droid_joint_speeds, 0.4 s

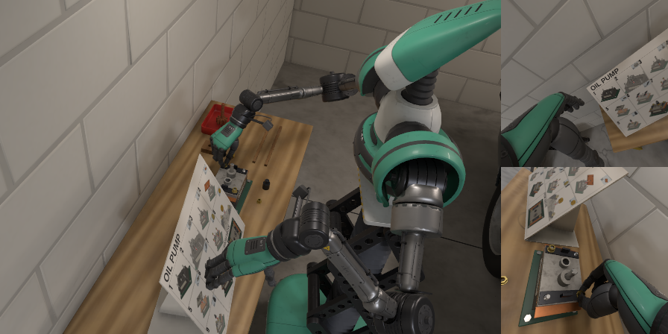R joints 28 45 -38 104 59 -61 -12, 469 -146 86, -1 0 -100, 67 75 0, 0, tips 13 38 123, 16 55 124, 6 44 70, -10 40 62, -21 39 56. L joints 2 57 41 118 66 -101 4, 373 466 342, 0 0 -100, -100 0 0, 96, tips 15 12 123, 21 -106 124, 4 -106 125, -13 -107 122, -28 -104 102. Torso joints 370. Base. Camera 390 1023 1132, 0 -74 -67, -99 -9 11

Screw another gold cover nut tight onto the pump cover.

[-0.05, -0.01, 0.01, 0.09, -0.26, -0.02, 0.39, 0.99, -0.005, -0.041, 0.014, -0.006, 0.041, 0.014, 0.000, 0.000, 0.004, 0.000, 0.000, 0.004, 0.000, 0.000, 0.000, 0.00, 0.00, 0.00, 0.00, 0.00, 0.00, 0.00, 0.00, 0.000, 0.000, 0.000, 0.000, 0.000, 0.000, 0.000, 0.000, 0.000, 0.000, 0.000, 0.000, 0.000, 0.000, 0.000, 0.000, 0.000, 0.000, 0.000]
